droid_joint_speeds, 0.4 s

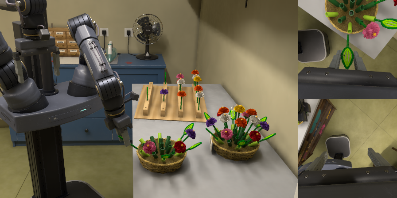R joints 0 5 16 95 -21 86 19, 390 -218 1203, 0 0 -100, 0 -100 0, 110. L joints -47 71 -40 66 6 64 103, 549 1 949, 3 26 -97, 98 -18 -1, 32. Torso joints 581. Base. Camera 1312 -613 1512, -67 64 -38, 69 73 2

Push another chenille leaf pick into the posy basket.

[0.00, 0.00, 0.00, 0.00, 0.00, 0.00, 0.00, 0.00, 0.01, 0.02, 0.00, -0.04, 0.00, 0.02, 0.00, 0.80, 0.000, 0.000, 0.000, 0.000]
